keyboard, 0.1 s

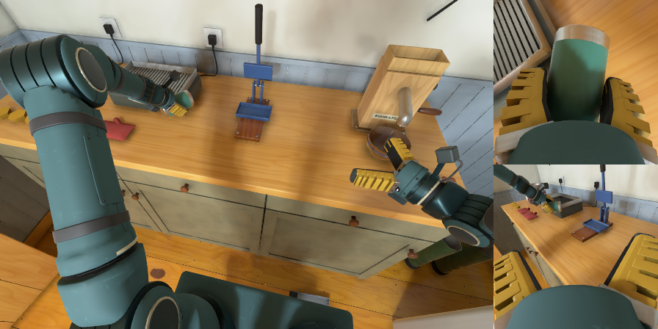R 265 378 314, -63 7 77, 77 -6 64, 87. L -260 523 692, 22 73 65, 60 42 -68, 58. Camera 640, 0 79 61, 100 0 0

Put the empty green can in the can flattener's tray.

L> d8 x3
